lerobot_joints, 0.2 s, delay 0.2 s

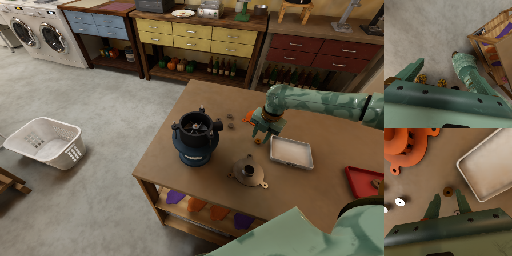R joints 54 73 -71 95 100 -83 -68, 408 -454 37, 1 0 -100, -91 -42 -1, 36. L joints 131 71 -107 104 154 -132 81, 404 402 358, 0 0 -100, 0 -100 0, 110. Torso joints 388. Base. Head -23 48. Camera 122 -31 573, 61 -26 -74, -39 -92 0
{"right_j1.pos": 54.0, "right_j2.pos": 72.8, "right_j3.pos": -71.3, "right_j4.pos": 94.9, "right_j5.pos": 100.1, "right_j6.pos": -83.2, "right_j7.pos": -68.5, "right_grip.pos": 33, "left_j1.pos": 131.0, "left_j2.pos": 71.4, "left_j3.pos": -106.5, "left_j4.pos": 104.0, "left_j5.pos": 154.0, "left_j6.pos": -132.2, "left_j7.pos": 81.5, "left_grip.pos": 100, "t1.pos": 388.2, "forward.pos": 0.0, "left.pos": 0.0, "turn_left.pos": 0.0, "pan.pos": -22.9, "tilt.pos": 48.1}

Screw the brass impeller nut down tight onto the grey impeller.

{"right_j1.pos": 52.1, "right_j2.pos": 71.1, "right_j3.pos": -71.7, "right_j4.pos": 92.5, "right_j5.pos": 97.9, "right_j6.pos": -80.2, "right_j7.pos": -70.1, "right_grip.pos": 33, "left_j1.pos": 131.0, "left_j2.pos": 71.4, "left_j3.pos": -106.5, "left_j4.pos": 104.0, "left_j5.pos": 154.0, "left_j6.pos": -132.2, "left_j7.pos": 81.5, "left_grip.pos": 100, "t1.pos": 388.2, "forward.pos": 0.0, "left.pos": 0.0, "turn_left.pos": 0.0, "pan.pos": -22.9, "tilt.pos": 48.1}
